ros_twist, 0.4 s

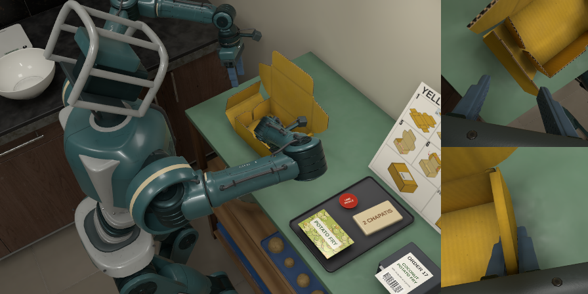R 518 -69 25, 52 2 -86, 5 -100 0, 10. L 487 204 164, 0 -21 -98, -72 -67 15, 62. Base. Camera -128 -897 1243, 29 61 -74, 85 -52 -10

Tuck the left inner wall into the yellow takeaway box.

right_twist: {linear: {x: 0.000, y: 0.000, z: 0.000}, angular: {x: 0.00, y: 0.00, z: 0.00}}
right_gripper: {position: 0.009}
left_twist: {linear: {x: 0.003, y: 0.070, z: -0.025}, angular: {x: -0.31, y: 0.15, z: 0.61}}
left_gripper: {position: 0.062}
cmd_vel: {linear: {x: 0.000, y: 0.000}, angular: {z: 0.000}}
